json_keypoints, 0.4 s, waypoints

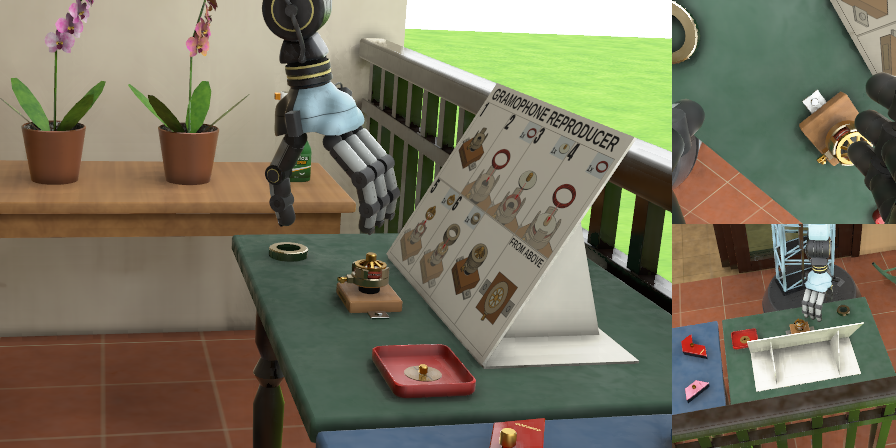R 594 -226 98, 20 -6 -98, 58 -80 17, 117, tips 0 -74 177, 30 68 178, 0 67 178, -30 67 178. Camera -1 -1462 453, 42 87 -26, 90 -42 5
{"arm": {"points": [570.2, -218.7, 215.8, 554.3, -171.3, 86.9, 633.7, -281.1, 110.1], "thumb": [0.0, -74.1, 176.6], "index": [30.3, 68.2, 178.3], "middle": [0.0, 66.7, 178.1], "ring": [-30.3, 67.1, 178.1]}}

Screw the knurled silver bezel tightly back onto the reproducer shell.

{"arm": {"points": [571.0, -174.9, 197.8, 533.5, -158.3, 72.7, 634.3, -196.3, 84.3], "thumb": [0.0, -61.5, 176.0], "index": [30.3, 50.8, 178.2], "middle": [0.0, 47.8, 178.1], "ring": [-30.3, 49.4, 178.0]}}
